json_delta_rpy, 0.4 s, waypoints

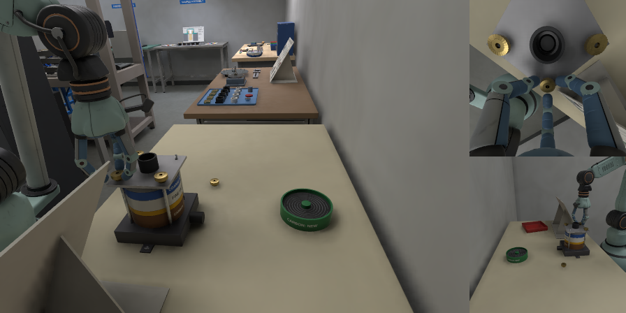R 242 13 170, -1 1 -100, 15 -99 -1, 31, tips 0 -23 146, 20 12 147, -20 12 147. Base. Camera 500 -430 431, -4 88 -47, 100 2 -5

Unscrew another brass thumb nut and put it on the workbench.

{"arm": {"position": {"x": 0.2, "y": -0.1, "z": -1.3}, "rotation": {"roll": -0.2, "pitch": -0.2, "yaw": -43.2}, "grip": 0.15, "thumb": {"thumb_x": 0.0, "thumb_y": 4.0, "thumb_z": 0.0}, "index": {"index_x": -5.0, "index_y": -3.0, "index_z": 0.0}, "middle": {"middle_x": 4.0, "middle_y": -2.0, "middle_z": 0.0}}, "base": {"forward": 0.0, "left": 0.2, "turn_left": 0.0}}
